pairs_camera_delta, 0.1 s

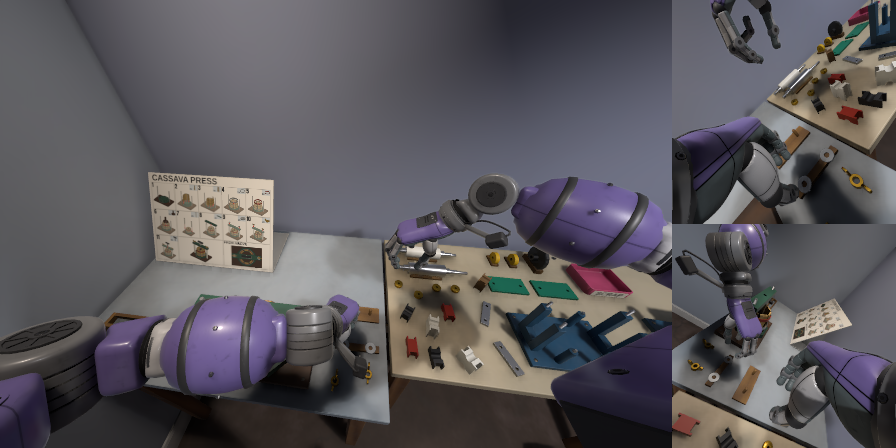R 164 90 517, -1 76 65, -97 -15 17, 31, tips 15 23 125, 24 69 126, 6 70 125, -10 40 66. L 19 251 517, 0 76 65, -43 58 -69, 36, tips 15 -21 124, 23 -72 125, 6 -72 125, -10 -40 66. Base. Camera 606, 0 -76 -65

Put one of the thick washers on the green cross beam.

R: position x=+0 y=+0 z=+0 grip=+1 thumb thumb_x=-1 thumb_y=+0 thumb_z=+0 ring ring_x=+0 ring_y=+0 ring_z=+0 | L: position x=+0 y=+22 z=+18 rotation rx=+0.2 ry=+0.8 rz=+0.8 grip=+1 thumb thumb_x=+0 thumb_y=+0 thumb_z=+0 index index_x=+0 index_y=+0 index_z=-1 middle middle_x=+0 middle_y=+0 middle_z=+0 ring ring_x=+0 ring_y=+0 ring_z=+0 | base forward=+0 left=+0 turn_left=+0.0
